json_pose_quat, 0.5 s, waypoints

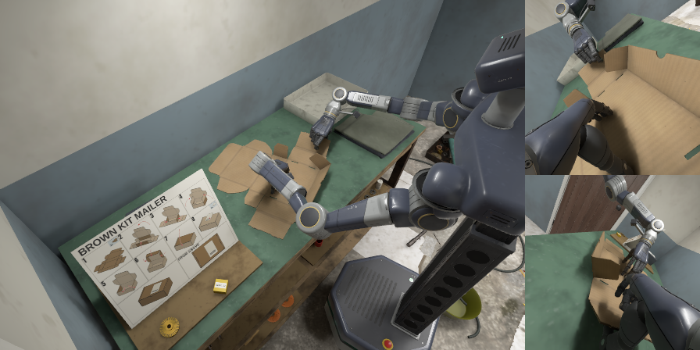R 533 -186 871, 1 22 -98, 6 97 22, 29, tips 16 17 107, 16 78 108, 7 43 75, -10 40 66, -21 39 60. L 587 66 844, 1 -2 -100, -2 100 -2, 96, tips 15 10 124, 21 -100 126, 3 -106 124, -12 -103 122, -28 -102 103. Base. Camera 159 822 1840, 38 -56 -74, -83 -55 -1
{"right": {"position": [0.533, -0.186, 0.871], "rotation": [0.003, 0.030, 0.994, 0.109], "gripper": 0.029, "thumb": [0.016, 0.017, 0.107], "index": [0.016, 0.078, 0.108], "middle": [0.007, 0.043, 0.075], "ring": [-0.010, 0.040, 0.066], "little": [-0.021, 0.039, 0.060]}, "left": {"position": [0.587, 0.066, 0.844], "rotation": [0.004, -0.012, 1.000, -0.010], "gripper": 0.096, "thumb": [0.015, 0.010, 0.124], "index": [0.021, -0.100, 0.126], "middle": [0.003, -0.106, 0.124], "ring": [-0.012, -0.103, 0.122], "little": [-0.028, -0.102, 0.103]}, "base": [0.000, 0.000, 0.000]}

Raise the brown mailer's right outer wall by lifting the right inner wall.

{"right": {"position": [0.527, -0.133, 0.932], "rotation": [0.002, 0.030, 0.997, 0.066], "gripper": 0.028, "middle": [0.006, 0.043, 0.074], "little": [-0.021, 0.039, 0.059]}, "left": {"position": [0.584, 0.068, 0.832], "rotation": [0.004, -0.010, 1.000, 0.000], "gripper": 0.083, "thumb": [0.015, 0.005, 0.125], "middle": [0.004, -0.101, 0.126], "ring": [-0.013, -0.103, 0.122]}}
